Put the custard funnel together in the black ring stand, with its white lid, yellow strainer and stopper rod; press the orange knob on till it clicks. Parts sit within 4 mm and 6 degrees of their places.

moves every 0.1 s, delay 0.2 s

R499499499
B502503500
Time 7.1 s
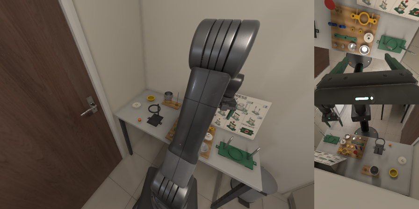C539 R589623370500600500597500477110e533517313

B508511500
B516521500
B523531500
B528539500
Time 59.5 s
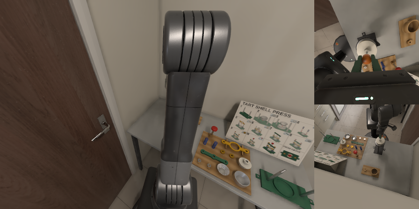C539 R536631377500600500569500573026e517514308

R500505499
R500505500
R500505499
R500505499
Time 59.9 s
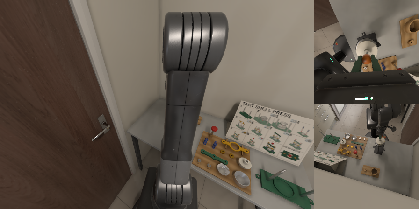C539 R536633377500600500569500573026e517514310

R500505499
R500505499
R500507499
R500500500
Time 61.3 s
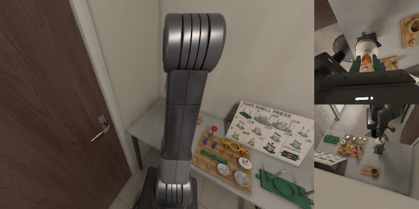C539 R536635377500600500569500573045e517515311

hold
hold
R500487500
R500473499
R503464496
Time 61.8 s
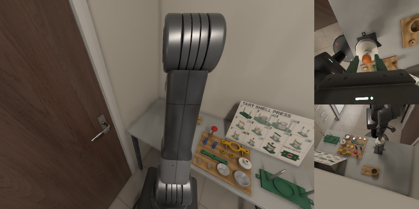C539 R536633377500600500569500573047e517514309

R507462493
R510466490
R511474489
R507486493
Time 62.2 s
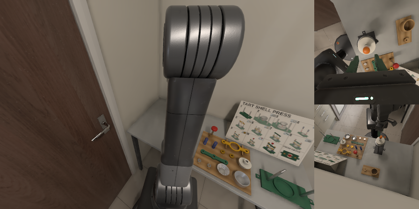C539 R538619375500600500569500573047e517513300

R502495497
hold
hold
hold
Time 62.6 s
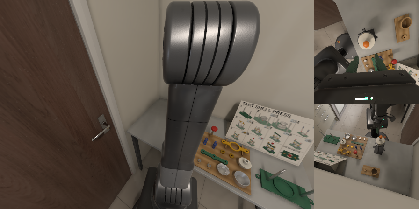C539 R541614372500600500569500573047e517512294

hold
hold
hold
hold
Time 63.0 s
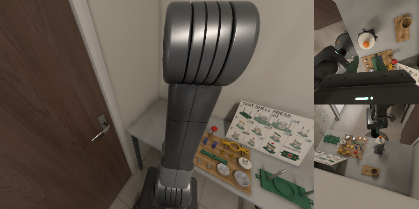C539 R541614372500600500569500573047e517512294

hold
hold
hold
hold
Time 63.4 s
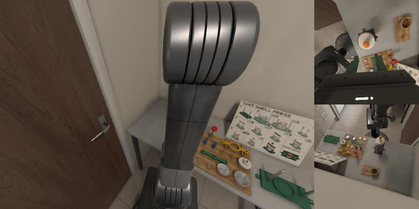C539 R541614372500600500569500573047e517512294

done
